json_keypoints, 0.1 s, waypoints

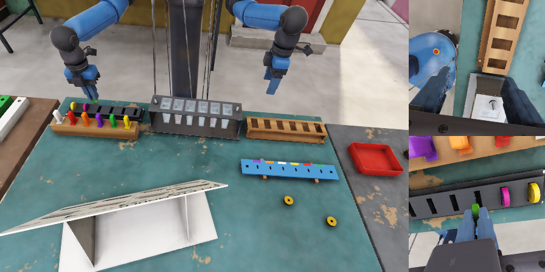R 402 -305 92, 0 7 -100, 0 -100 -7, 8. L 373 343 195, 0 0 -100, 100 -3 0, 72. Base. Camera 1032 87 692, -62 4 -78, -3 100 8
{"right": {"points": [401.6, -313.3, 211.9, 401.9, -291.1, 93.2, 401.9, -319.2, 91.3]}, "left": {"points": [372.6, 342.2, 314.7, 418.8, 341.3, 194.7, 326.5, 344.2, 194.7]}, "base": [0.0, 0.0, 0.000]}

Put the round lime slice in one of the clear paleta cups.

{"right": {"points": [402.6, -300.9, 255.6, 402.9, -278.4, 137.0, 402.9, -306.0, 134.9]}, "left": {"points": [372.6, 343.0, 314.7, 418.7, 341.7, 194.7, 326.4, 344.0, 194.8]}, "base": [-0.5, 0.2, 0.001]}
